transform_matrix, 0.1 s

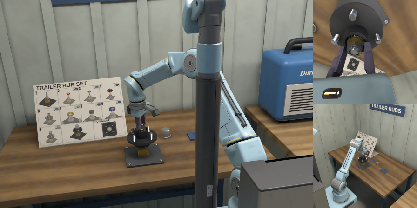R 568 281 157, 0 -1 -100, -84 54 0, 39. Base. Camera -688 385 791, 91 -13 -39, -16 -99 -4
matrix: -0.537 -0.843 -0.001 0.568 -0.843 0.537 -0.005 0.281 0.005 -0.001 -1.000 0.157; gripper: 0.039
base: 0.000 0.000 0.000

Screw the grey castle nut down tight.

matrix: -0.131 -0.991 0.001 0.565 -0.991 0.131 -0.005 0.273 0.005 -0.001 -1.000 0.157
